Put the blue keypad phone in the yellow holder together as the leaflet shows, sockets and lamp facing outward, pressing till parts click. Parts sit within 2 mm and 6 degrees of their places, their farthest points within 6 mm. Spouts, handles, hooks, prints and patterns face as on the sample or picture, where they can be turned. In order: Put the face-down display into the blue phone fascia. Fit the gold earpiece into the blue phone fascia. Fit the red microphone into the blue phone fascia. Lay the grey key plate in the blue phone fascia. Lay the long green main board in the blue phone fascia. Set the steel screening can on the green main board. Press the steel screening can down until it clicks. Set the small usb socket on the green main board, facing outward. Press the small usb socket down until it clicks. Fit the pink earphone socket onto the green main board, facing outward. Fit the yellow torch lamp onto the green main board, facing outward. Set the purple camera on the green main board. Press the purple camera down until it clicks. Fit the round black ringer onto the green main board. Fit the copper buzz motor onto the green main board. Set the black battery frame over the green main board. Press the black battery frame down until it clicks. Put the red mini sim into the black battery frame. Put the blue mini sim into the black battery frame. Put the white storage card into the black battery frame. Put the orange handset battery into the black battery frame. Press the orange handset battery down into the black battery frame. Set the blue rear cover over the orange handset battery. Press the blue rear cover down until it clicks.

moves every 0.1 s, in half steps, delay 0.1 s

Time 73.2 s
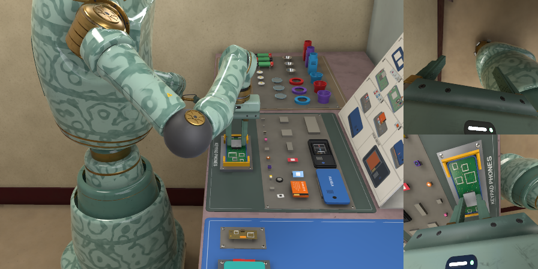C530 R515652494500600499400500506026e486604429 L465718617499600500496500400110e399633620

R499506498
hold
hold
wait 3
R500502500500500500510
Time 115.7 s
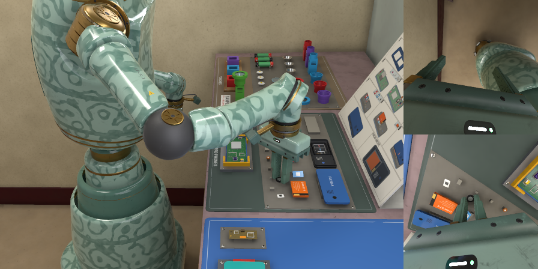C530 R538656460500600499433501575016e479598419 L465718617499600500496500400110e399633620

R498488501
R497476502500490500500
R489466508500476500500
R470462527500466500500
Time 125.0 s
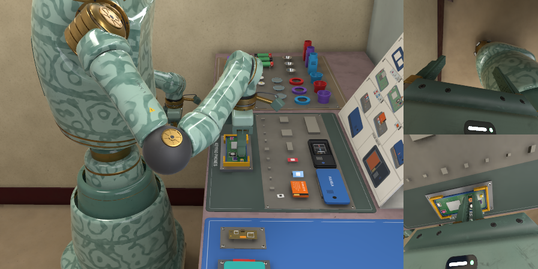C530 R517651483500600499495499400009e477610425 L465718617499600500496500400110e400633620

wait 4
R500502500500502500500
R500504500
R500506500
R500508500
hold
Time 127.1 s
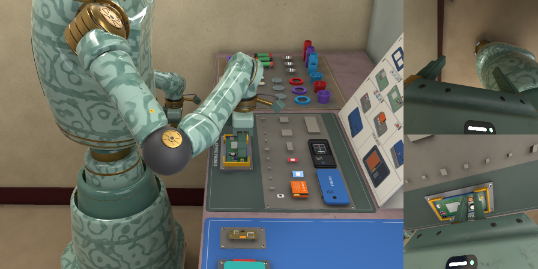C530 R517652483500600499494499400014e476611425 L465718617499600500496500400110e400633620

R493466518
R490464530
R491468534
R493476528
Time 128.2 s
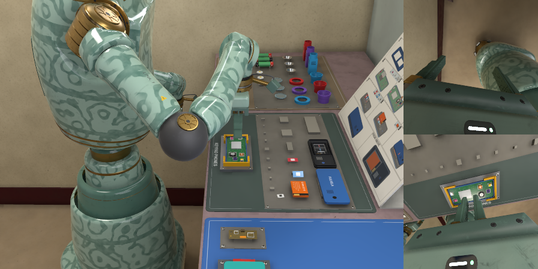C530 R515643490500600499494499400014e485605427 L465718617499600500496500400110e400633620

hold
R509492498500518500500
R525486497500538500500
R554492492499556498500
R581504488499566498500e521496519
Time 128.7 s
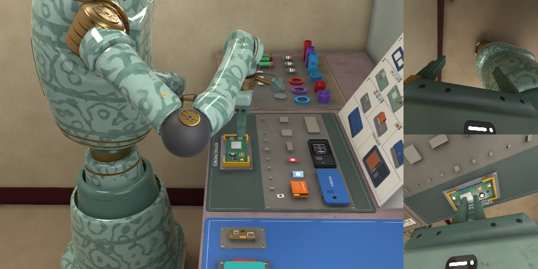C530 R519641490500600499477499403014e486603427 L465718617499600500496500400110e400633620

R598510485500576500500e527500527
R606512482500582500500e531498532
R607512483499584498500e534496537
R607514483498586497500
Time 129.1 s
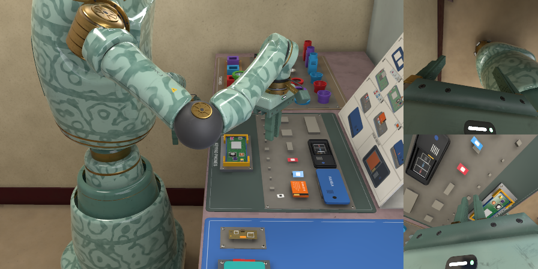C530 R539643486499600499429498429014e492602432 L466718617499600500496500400110e400633620

R603516484498584497500
R595520484499580496500
R578522487499570496500
R560524490500560497540
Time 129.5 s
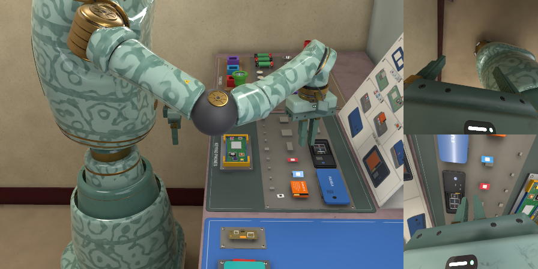C530 R559647483499600499402499480014e499600442 L466718617499600500496500400110e399633620

R535524494499540498540
R515522497499524498540
R503514498499510498513
R500506500
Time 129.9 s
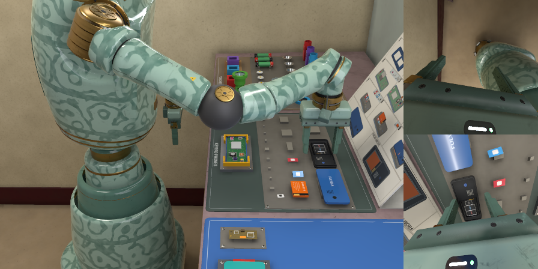C530 R566652481499600499400499507065e503601448 L465718617499600500496500400110e399633620

hold
hold
hold
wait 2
R503500500
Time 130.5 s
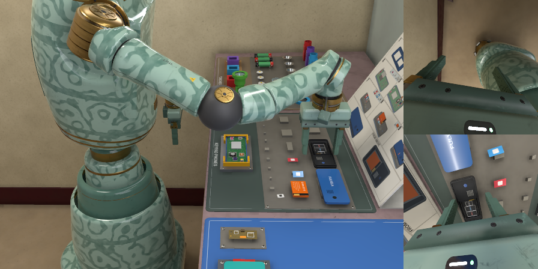C530 R566652482500600499400500507065e502601448 L465718617499600500496500400110e400633620

R507500500
R510502500
R510504500
R506510501
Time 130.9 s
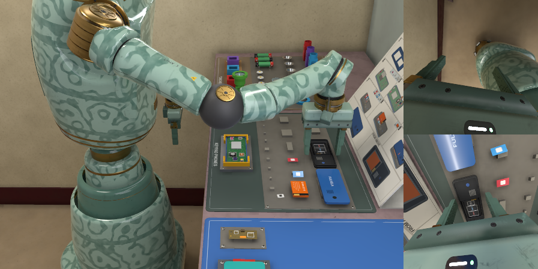C530 R567653482499600499400499507065e503601449 L466718617499600500496500400110e400633620

R502512499
R498510501502498499500
R500504500
hold
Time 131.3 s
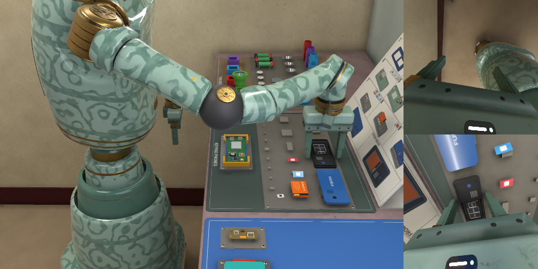C530 R568655482500600499400500506065e503602450 L465718617499600500496500400110e399633620

R500500500
hold
R498500501500500500478
hold
hold
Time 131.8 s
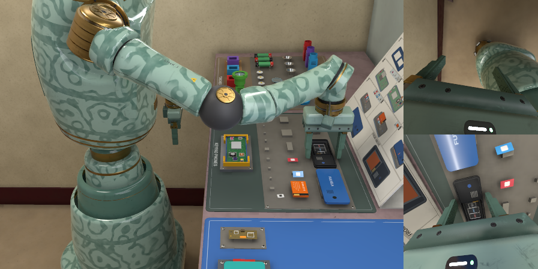C530 R568655482500600499400500506053e503602450 L465718617499600500496500400110e399633620

hold
R499498498
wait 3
R500494500
R498488501
R493474500
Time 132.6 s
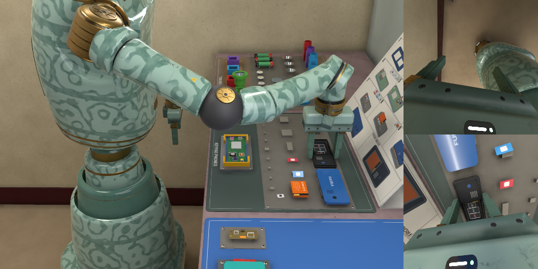C530 R568655482500600500400500506053e503602450 L465718617499600500496500400110e399633620

R481464501
R451460504
R418466506
R393474507
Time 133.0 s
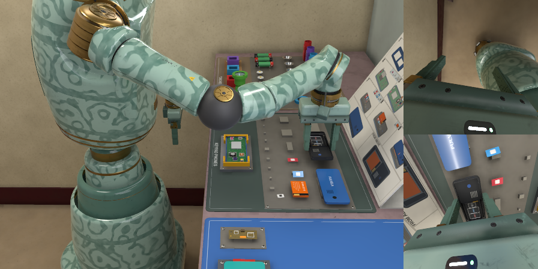C530 R561647482501600499400501506053e499599441 L466718617499600500496500400110e400633620

R386484507500500503500
R383492509
R386496510e457498452
R387502509e458502459
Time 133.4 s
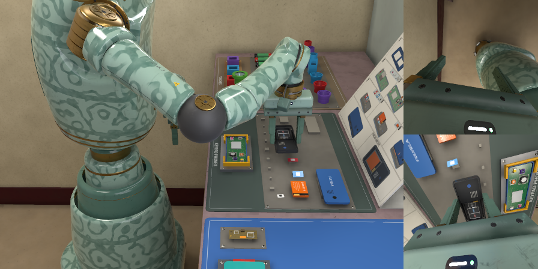C530 R541644484501600499400501506053e492598431 L465718617499600500496500400110e400633620

R393508510e462502466
R409514508e468504474
R429518505e474508482
R455522503e481512491
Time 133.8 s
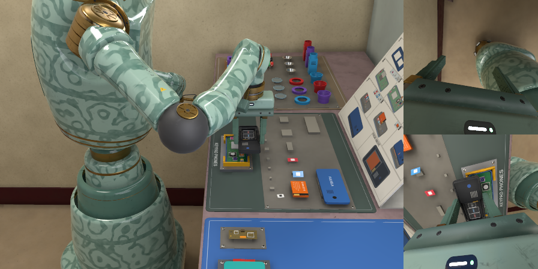C530 R518646486501600499400501506053e483599423 L466718617499600500496500400110e400633620

R480522503
R494514502
hold
R500500500
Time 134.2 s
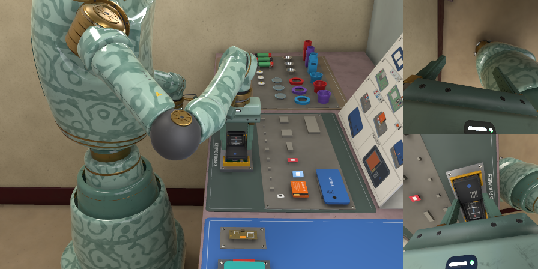C530 R514650486500600499400500506053e481601422 L465718617499600500496500400110e399633620

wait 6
R500502500
R498504501
R498504501
R498504501
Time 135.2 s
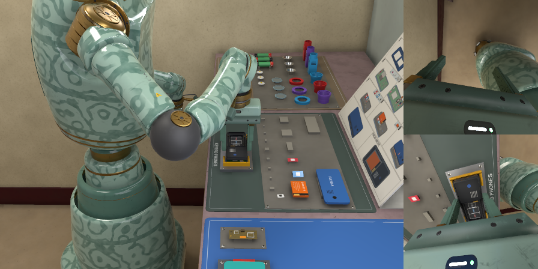C530 R514650486500600499400500506053e481601423 L465718617499600500496500400110e399633620

R500506500
R500506500
hold
hold
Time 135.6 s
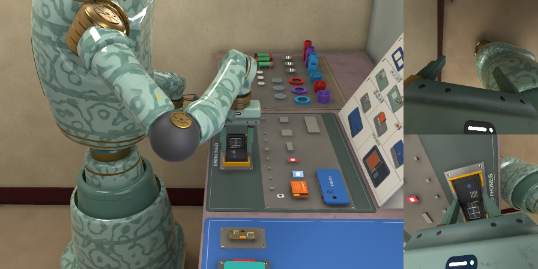C530 R514652486500600499400500506053e481602423 L465718617499600500496500400110e399633620

hold
hold
hold
hold
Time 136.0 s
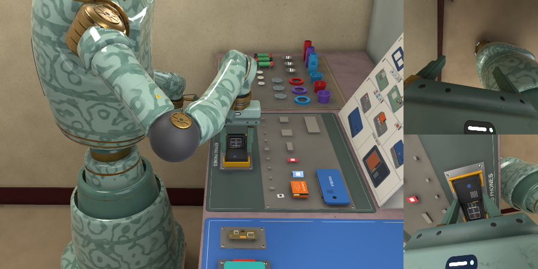C530 R514652486500600499400500506053e481602423 L465718617499600500496500400110e399633620

R500502500
hold
hold
hold
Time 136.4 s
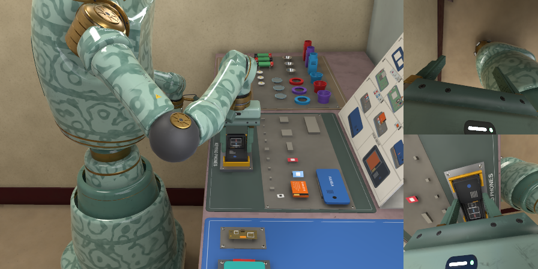C530 R514652486500600499400500506053e481602423 L465718617499600500496500400110e399633620

hold
hold
hold
R499502498500500500510
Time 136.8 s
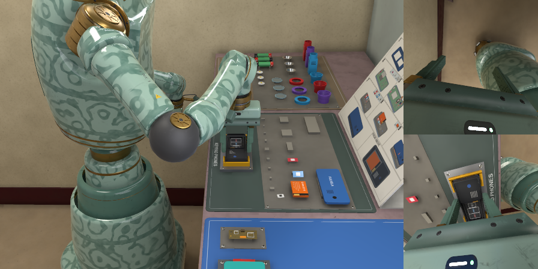C530 R514652486500600499400500506053e481602423 L465718617499600500496500400110e399633620

R499502498500500500506
hold
hold
R498494501
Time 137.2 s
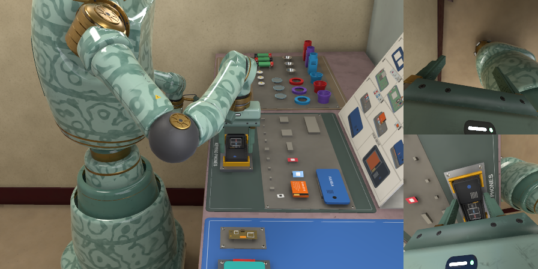C530 R514652486500600499400500506059e481602423 L465718617499600500496500400110e399633620

R500484500
R501482504
R500488510
R501496514498500501481
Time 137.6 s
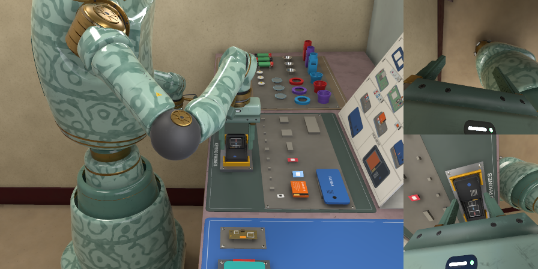C530 R514650487500600500400500506059e481601423 L465718617499600500496500400110e399633620

R502500516
R501500514
hold
hold
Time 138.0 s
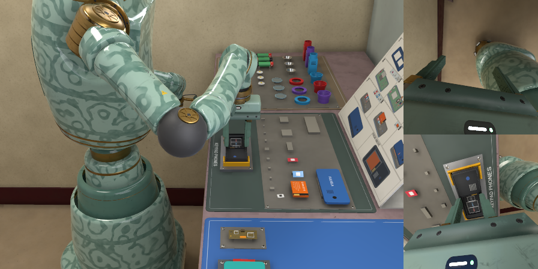C530 R514649490500600499400500506040e484601425 L465718617499600500496500400110e399633620

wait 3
R500502500
R500508500
R500512500
R498514501
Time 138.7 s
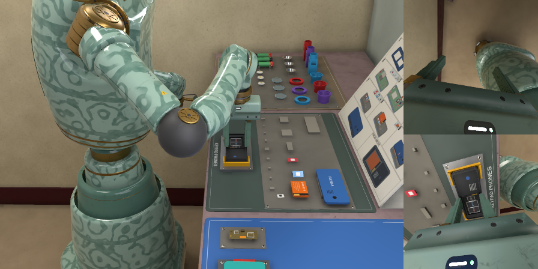C530 R515650490500600499400500506040e484602425 L465718617499600500496500400110e400633620

R497520500
R497522500
R497524500
hold
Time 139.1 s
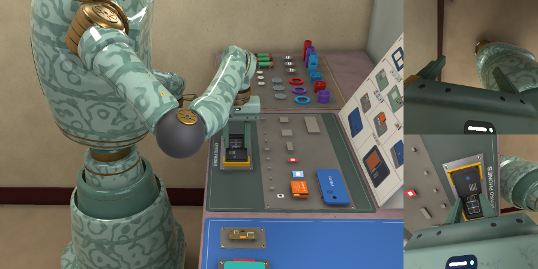C530 R515651490501600499400501506040e484602425 L465718617499600500496500400110e400633620

R500526500
hold
hold
hold
R497508500
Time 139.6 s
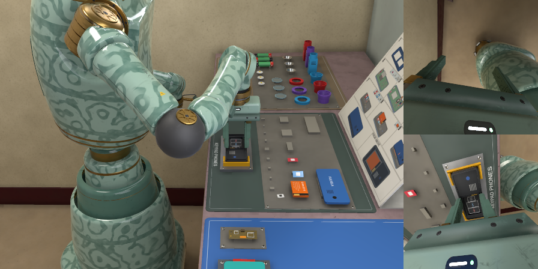C530 R515651490501600499400501506040e484602425 L465718617499600500496500400110e400633620

R500492500501496502500
R504476499501476502500
R512464496500454500486
R541466485500432500500
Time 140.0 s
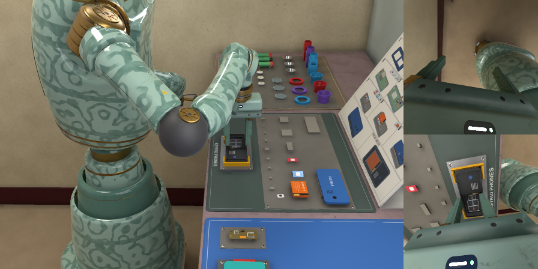C530 R515648490500600499400500495040e485601425 L466718617499600500496500400110e399633620

R573476474500418500500
R592488467501406502500e513516521
R597498466501400502500e514528529
R593510468502400499500e514534537
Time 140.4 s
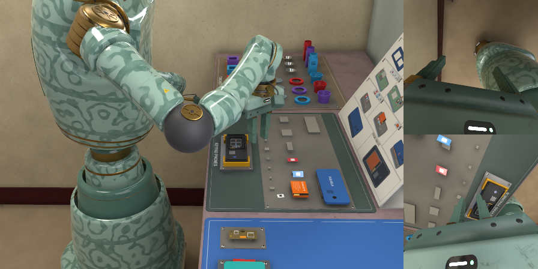C530 R533643483499600499427499431026e488602429 L465718617499600500496500400110e399633620

R586520472500404497500e514536539
R567530476500412497500e510540540
R547536483499426498500e503540535
R524532489499448498500e496534525
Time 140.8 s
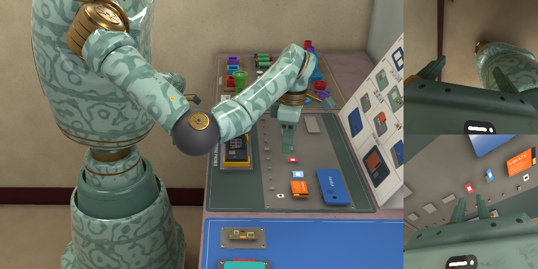C530 R546648478499600500475499403026e490607435 L466718617499600500496500400110e399633620

R509526496499470498500e493524515
R502514499
hold
hold
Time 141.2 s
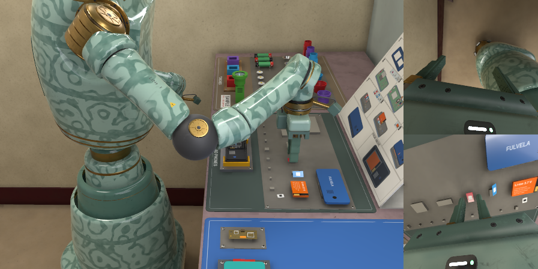C530 R548652478500600499494499400026e490612438 L465718617499600500496500400110e399633620

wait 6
R500506500
R501510502
R501510502
R500506500
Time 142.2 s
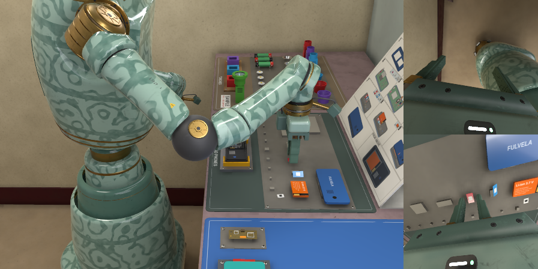C530 R548653478500600499494499400026e489613439 L465718617499600500496500400110e400633620

R500504500
R500504500
hold
hold
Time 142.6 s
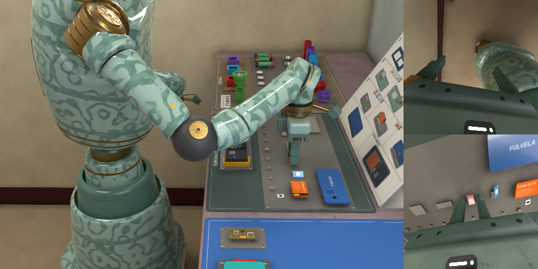C530 R549655478500600499494499400026e489613439 L465718617499600500496500400110e400633620

hold
R499498498500500500487
hold
hold
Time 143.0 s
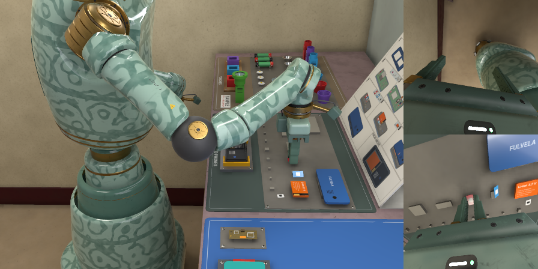C530 R548655478500600499494499400014e489614439 L465718617499600500496500400110e400633620

R498500501
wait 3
R500494500
R498488501
R495474504
R484464509
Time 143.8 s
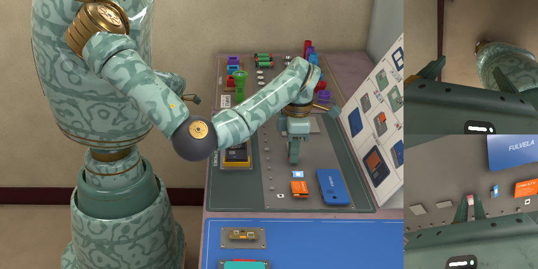C530 R548654478500600499494499400015e489613439 L466718617499600500496500400110e400633620

R461458524
R434460539
R415468550
R407480556
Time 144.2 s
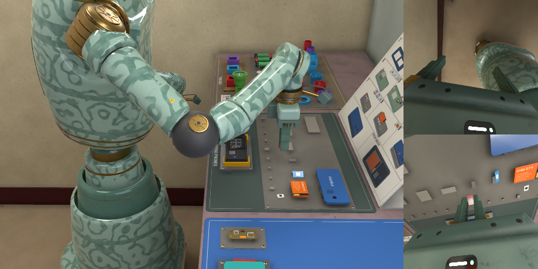C530 R539645484500600499494499400015e489607433 L465718617499600500496500400110e400633620

R407494556
R412502552e498506501
R426512545
R443520534
